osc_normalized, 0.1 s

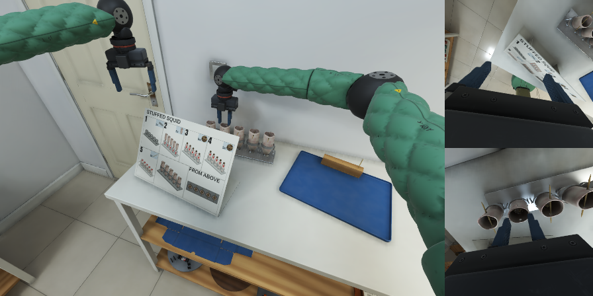R 941 -7 156, 0 -1 -100, -34 -94 0, 36. L 806 300 374, 0 0 -100, 0 -100 0, 110. Base. Camera 154 3 640, 77 0 -63, 0 -100 0

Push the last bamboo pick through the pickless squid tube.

[-0.069, 0.029, 0.026, 0.000, 0.000, 0.000, 0.35, 0.000, 0.000, 0.000, 0.000, 0.000, 0.000, -1.00, 0.000, 0.000, 0.000]
